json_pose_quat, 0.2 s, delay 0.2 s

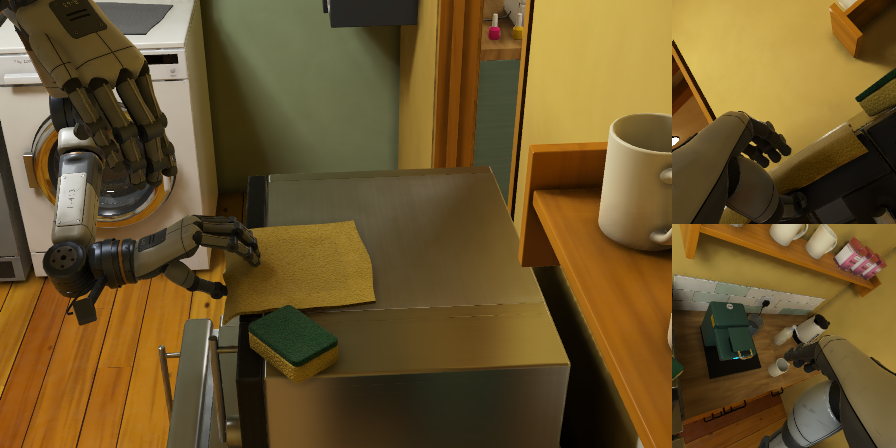R 436 43 327, 0 0 -100, 100 0 0, 96, tips 15 -12 123, 21 106 124, 4 106 125, -13 107 122, -28 104 102. L 301 282 4, 58 62 -53, -35 -39 -85, 43, tips 15 -18 125, 21 -75 125, 4 -76 125, -12 -76 122, -27 -78 109. Camera 1088 -380 700, -58 63 -52, 74 67 -2
{"right": {"position": [0.436, 0.043, 0.327], "rotation": [0.000, -0.708, -0.707, 0.000], "gripper": 0.096, "thumb": [0.015, -0.012, 0.123], "index": [0.021, 0.106, 0.124], "middle": [0.004, 0.106, 0.125], "ring": [-0.013, 0.107, 0.122], "little": [-0.028, 0.104, 0.102]}, "left": {"position": [0.301, 0.282, 0.004], "rotation": [0.451, -0.816, 0.316, -0.179], "gripper": 0.043, "thumb": [0.015, -0.018, 0.125], "index": [0.021, -0.075, 0.125], "middle": [0.004, -0.076, 0.125], "ring": [-0.012, -0.076, 0.122], "little": [-0.027, -0.078, 0.109]}}

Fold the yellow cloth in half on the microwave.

{"left": {"gripper": 0.029, "thumb": [0.015, -0.024, 0.125], "index": [0.021, -0.067, 0.125], "middle": [0.004, -0.068, 0.125], "ring": [-0.012, -0.068, 0.122], "little": [-0.027, -0.070, 0.109]}}
